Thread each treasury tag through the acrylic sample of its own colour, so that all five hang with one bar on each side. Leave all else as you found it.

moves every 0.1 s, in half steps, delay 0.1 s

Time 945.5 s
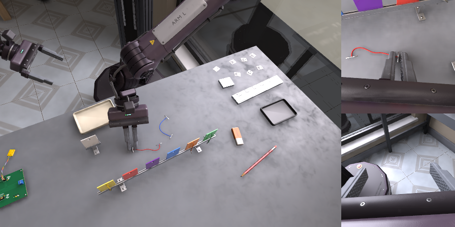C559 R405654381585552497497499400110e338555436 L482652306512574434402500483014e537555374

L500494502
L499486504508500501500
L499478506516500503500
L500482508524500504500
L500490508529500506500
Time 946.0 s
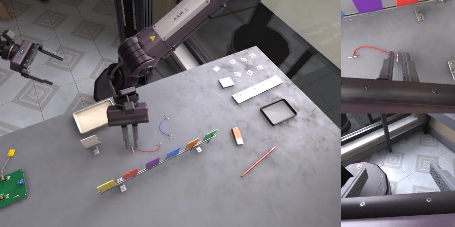C559 R405654381585552497497499400110e338555436 L481650307511580440401500483014e538554374

L500492510533500506500
L498492512535500507500
L498492512535500507500
L498492512535500507500
L500490512534500504500
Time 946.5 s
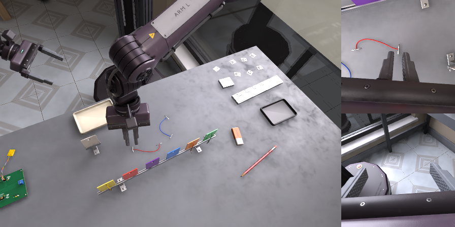C559 R405654381585552497497499400110e338555436 L481648309505595469401500483014e535553372

L498490512529500506500
L499492508518500503500
hold
L499498504
hold
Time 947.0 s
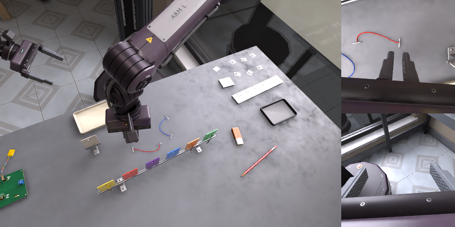C559 R405654381585552497497499400110e338555436 L481647311502599486401500483014e530553369

hold
hold
L500500500
L500500498
hold
hold
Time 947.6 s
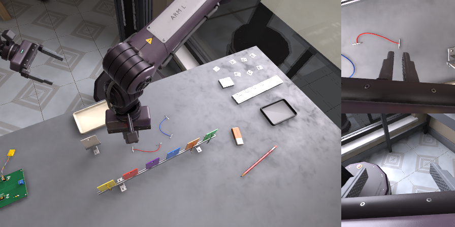C559 R405654381585552497497499400110e338555436 L481647310502599486401500483014e530553369

hold
L500506500510500502500
L501516496520500504500
L499520496520500504500
L498518498516500503500
L500510502
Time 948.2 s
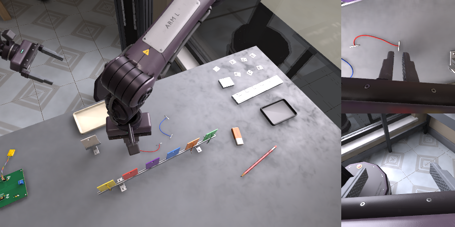C559 R405654381585552497497499400110e338555436 L481650309500600497401500483014e523554366

L501502504502500500500
hold
hold
L499504506
L497510507500498500500
